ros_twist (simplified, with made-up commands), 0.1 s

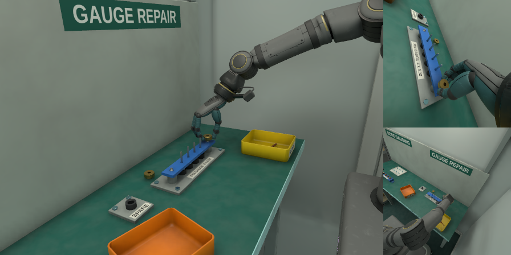R 526 -75 855, -1 -1 -100, 79 61 -1, 20, tips 12 22 104, 20 55 105, 5 55 105. Base. Camera 199 552 1142, 48 -80 -35, -86 -51 -3

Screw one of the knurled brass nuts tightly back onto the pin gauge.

twist: {linear: {x: -0.008, y: -0.006, z: -0.005}, angular: {x: 0.00, y: 0.01, z: -1.68}}
gripper: {position: 0.004}
thumb: {thumb_x: 0.008, thumb_y: 0.071, thumb_z: -0.022}
index: {index_x: -0.001, index_y: -0.032, index_z: -0.011}
middle: {middle_x: 0.000, middle_y: -0.031, middle_z: -0.021}
cmd_vel: {linear: {x: 0.000, y: 0.000}, angular: {z: 0.00}}
